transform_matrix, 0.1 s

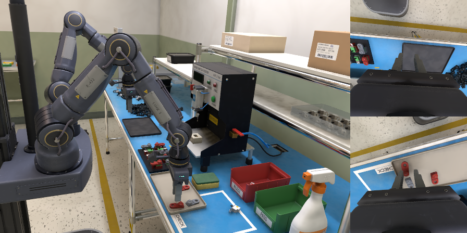R 437 -360 47, 0 1 -100, 15 99 1, 28. L 389 270 153, 0 0 -100, -2 100 0, 30. Base. Camera 139 -1120 622, 32 88 -34, 94 -33 5
right matrix: -0.989 0.146 0.002 0.437 0.146 0.989 0.008 -0.360 0.000 0.009 -1.000 0.047; gripper: 0.028
left matrix: -1.000 -0.017 0.004 0.389 -0.017 1.000 0.001 0.270 -0.004 0.001 -1.000 0.153; gripper: 0.030
base: 0.000 0.000 0.000

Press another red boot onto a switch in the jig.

right matrix: -0.989 0.151 -0.005 0.435 0.151 0.989 0.002 -0.371 0.006 0.002 -1.000 0.043
